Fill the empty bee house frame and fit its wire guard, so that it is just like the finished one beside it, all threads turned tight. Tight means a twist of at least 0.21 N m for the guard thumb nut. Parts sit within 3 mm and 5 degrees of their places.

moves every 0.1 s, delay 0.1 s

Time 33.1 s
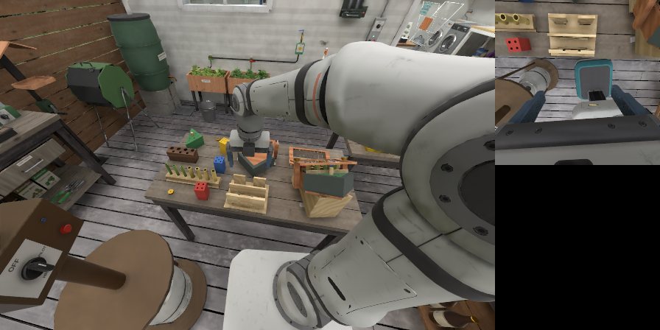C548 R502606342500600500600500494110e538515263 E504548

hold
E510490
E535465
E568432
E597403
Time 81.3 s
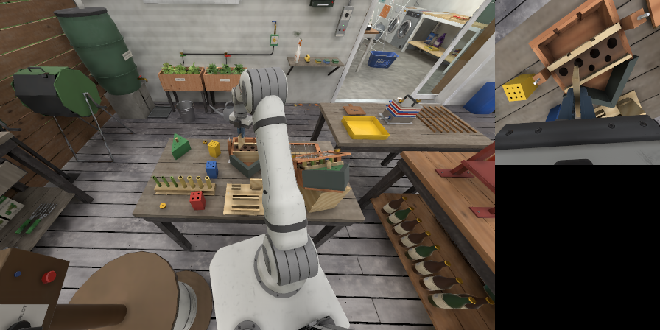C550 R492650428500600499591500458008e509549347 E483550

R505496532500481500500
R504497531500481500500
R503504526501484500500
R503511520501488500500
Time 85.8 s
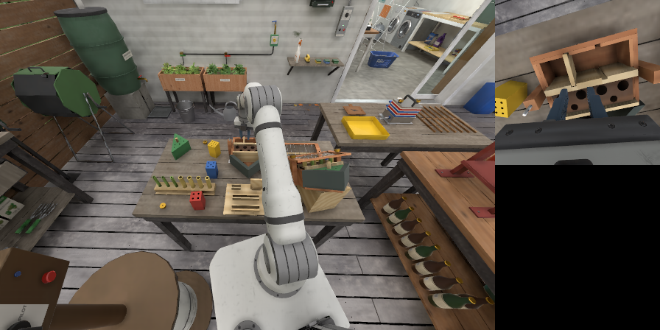C550 R497664438500600500598500478031e511563358 E483550

R508502468499519500500
R508502468500519500500
R507502467500519500500
R507502467500519500500
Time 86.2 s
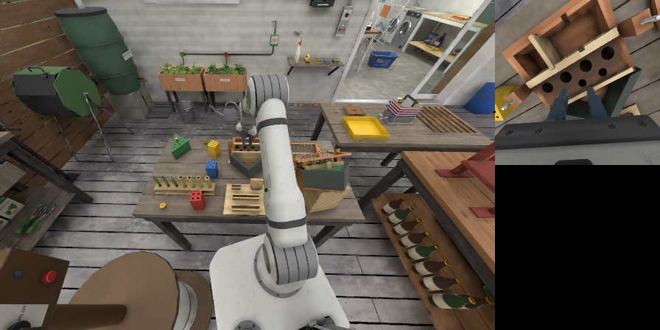C550 R500666424500600500588500452031e512553351 E483550

R507502468500519500500
R508502468499519500500
R508502467499519500500
R507503468500519500500
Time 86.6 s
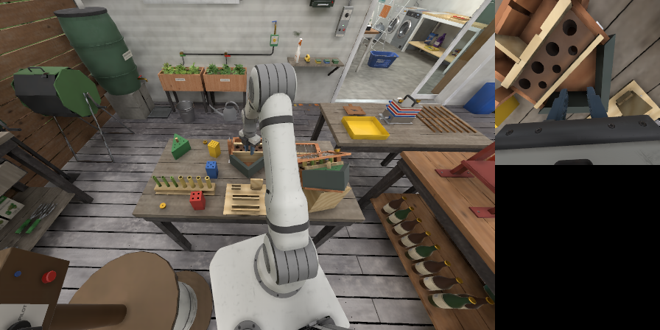C550 R503667411500600500571500429031e514545345 E483550

R507502468500519500500
R508502468500519500500
R508502468500519500500
R508503467499519500500
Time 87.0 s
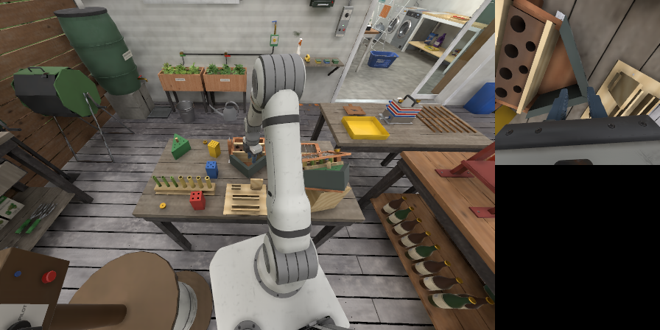C550 R506668397500600501548500412031e515539338 E483550

R507502467499519500500
R507502468500519500500
R507502468500519500500
R507503469499518500500
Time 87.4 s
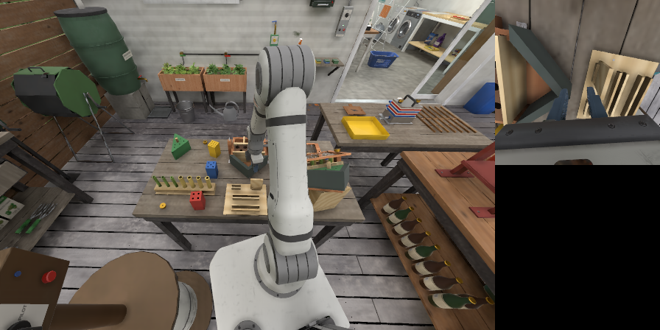C550 R509669383500600500521500402031e517534332 E483550

R507502472499516500500
R505501479500512500500
R503501486500508500500
R502501493500504500500
